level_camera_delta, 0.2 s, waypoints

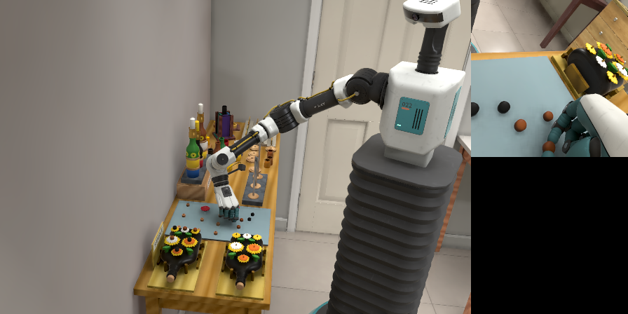R 15 967 1400, 0 100 0, 44 0 -90, 2, tips 18 34 106, 18 59 107, 6 44 67, -10 41 59, -21 40 54. Base. Camera 977, 2 45 89, 100 -4 0

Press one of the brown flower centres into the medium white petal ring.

R501478477500500500498t500503499i501496498m500500497r500501498l500500499 B500500500
